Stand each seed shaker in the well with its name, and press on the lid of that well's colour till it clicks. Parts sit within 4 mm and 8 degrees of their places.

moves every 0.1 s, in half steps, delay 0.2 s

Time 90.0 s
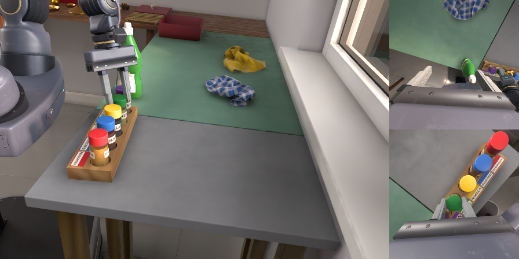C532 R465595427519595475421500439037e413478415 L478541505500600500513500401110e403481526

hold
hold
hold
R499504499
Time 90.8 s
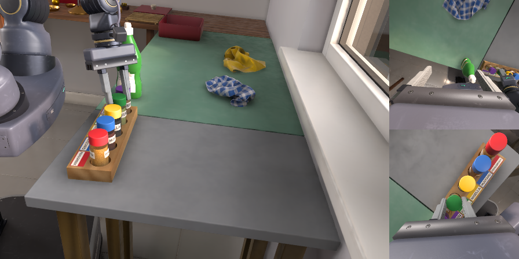C532 R465594427519595476421500439037e413477414 L478541505500600500513500401110e403481526

hold
hold
hold
hold
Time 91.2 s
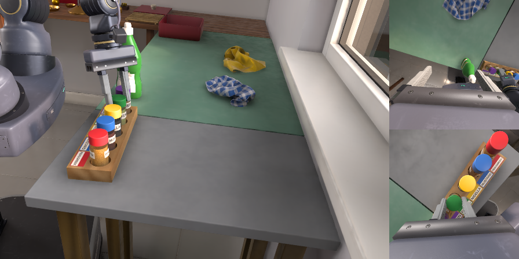C532 R465595427519595476421500439041e413478415 L478541505500600500513500401110e403481526

hold
hold
R499488499
R499474499
R497452500503500503500
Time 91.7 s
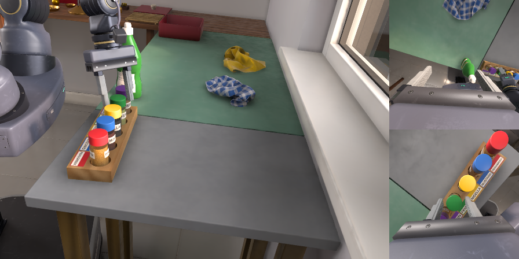C532 R464595427519595476421500439054e413478415 L478541505500600500513500401110e403481526

R496434501508500506500
R497426503513500510500
R497426503514500512500
R496446501511502509500
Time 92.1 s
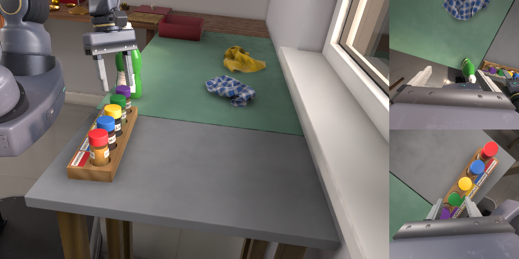C532 R464583428516597480421500439054e409476405 L478541505500600500513500401110e403481526

R496466501508500506500
R496484501
R499494501501500501500
hold
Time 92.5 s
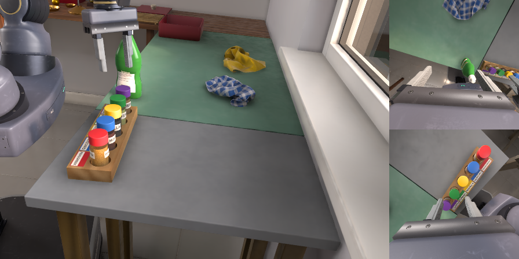C532 R464573428510599488421501439054e405476393 L478541505500600500513500401110e403481526

hold
hold
hold
hold
